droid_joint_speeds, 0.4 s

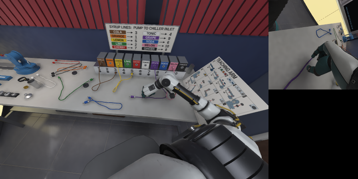R joints -2 56 122 82 -71 -65, 397 -296 50, 30 -3 -95, 8 100 -1, 18, tips 16 23 125, 16 68 126, 6 44 74, -10 40 66, -21 39 60. Torso joints 353. Base. Head -25 48. Camera 78 -39 600, 58 -28 -76, -42 -91 1

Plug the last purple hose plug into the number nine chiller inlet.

[0.11, -0.09, 0.32, -0.69, -0.04, 1.68, 0.84, 0.000, 0.003, 0.000, 0.000, 0.000, 0.000, 0.000, 0.000, 0.000, 0.000, 0.000, 0.000, 0.000, 0.000, 0.000, 0.000, 0.000, 0.000, 0.000, 0.00, 0.00]
